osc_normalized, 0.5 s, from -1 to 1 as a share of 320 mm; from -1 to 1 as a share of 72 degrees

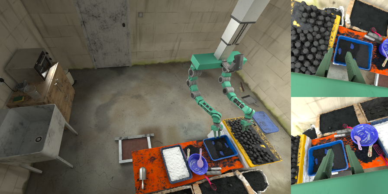R 707 -171 838, 71 0 -71, 1 -100 0, 36. L 699 182 845, 54 0 -84, 1 -100 0, 36. Base. Camera 1057 -1126 2209, -59 17 -79, 20 98 6

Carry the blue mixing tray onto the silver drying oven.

[0.000, 0.000, -0.156, 0.000, 0.000, 0.000, 0.30, -0.001, 0.000, -0.159, 0.000, 0.000, 0.000, 0.30, 0.000, 0.000, 0.000]
